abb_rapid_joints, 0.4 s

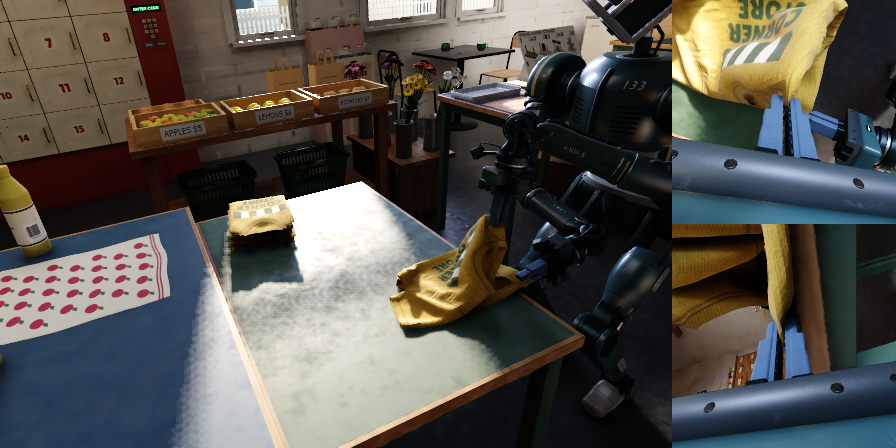R joints 42 -15 -88 65 -38 -82 6, 508 158 18, 98 -1 -18, -18 1 -98, 5. L joints 76 22 -66 87 67 -102 -32, 537 88 142, 18 -1 -98, -98 0 -18, 5. Torso joints 287. Base. Camera 1198 727 618, -35 -81 -47, -90 43 -7
T_ROB_R: MoveAbsJ [42.3,-14.7,-88.4,65.0,-38.5,-81.6,5.5], vmax, fine, tool0;
T_ROB_R: g_MoveTo 5.1;
T_ROB_L: MoveAbsJ [76.3,21.9,-65.8,86.6,66.7,-102.1,-32.5], vmax, fine, tool0;
T_ROB_L: g_MoveTo 4.9;
Set_torso [287.5];
Set_base [0.0,0.0,0.0];

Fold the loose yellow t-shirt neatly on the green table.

T_ROB_R: MoveAbsJ [43.6,-14.4,-89.7,65.8,-36.8,-82.7,0.5], vmax, fine, tool0;
T_ROB_R: g_MoveTo 3.3;
T_ROB_L: MoveAbsJ [77.4,21.5,-65.8,88.3,65.0,-101.9,-30.9], vmax, fine, tool0;
T_ROB_L: g_MoveTo 0.0;
Set_torso [286.3];
Set_base [0.2,0.1,0.0];
